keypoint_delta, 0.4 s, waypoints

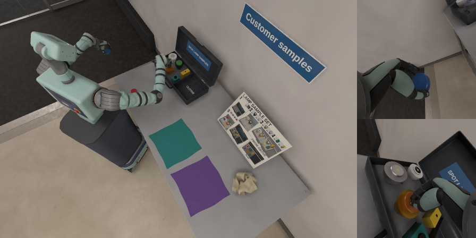R -102 1106 1011, 0 100 0, 47 0 88, 0, tips 12 35 103, 18 45 104, 4 45 104. L -599 1034 1123, 0 100 0, -48 1 -88, 44, tips 13 -11 104, 18 -67 105, 3 -68 105. Base. Camera 1207, -1 90 44, 100 2 0

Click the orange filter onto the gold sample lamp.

R501518501499500499499501499t502513495i499494497m500497499 L502501502506500513492500486t501483497i499510499m501507499 B500500500
